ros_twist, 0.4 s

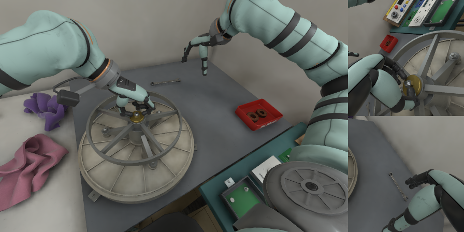R 512 -334 207, -1 0 -100, 99 17 -1, 81, tips 13 -11 103, 20 89 104, 6 89 105. L 424 -101 150, 0 0 -100, 31 95 0, 11, tips 15 -22 91, 14 -56 92, 6 -37 62. Base. Head -30 38. Camera 182 -45 434, 53 -39 -75, -48 -87 11

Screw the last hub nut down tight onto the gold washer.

right_twist: {linear: {x: 0.000, y: 0.000, z: 0.000}, angular: {x: 0.00, y: 0.00, z: 0.00}}
right_gripper: {position: 0.081}
right_thumb: {thumb_x: 0.000, thumb_y: 0.000, thumb_z: 0.000}
right_index: {index_x: 0.000, index_y: 0.000, index_z: 0.000}
right_middle: {middle_x: 0.000, middle_y: 0.000, middle_z: 0.000}
left_twist: {linear: {x: 0.001, y: 0.004, z: 0.000}, angular: {x: 0.02, y: 0.00, z: 1.78}}
left_gripper: {position: 0.011}
left_thumb: {thumb_x: 0.000, thumb_y: 0.000, thumb_z: 0.000}
left_index: {index_x: 0.000, index_y: 0.000, index_z: 0.000}
left_middle: {middle_x: 0.000, middle_y: 0.000, middle_z: 0.000}
cmd_vel: {linear: {x: 0.000, y: 0.000}, angular: {z: 0.000}}
head: {pan: 0.00, tilt: 0.00}
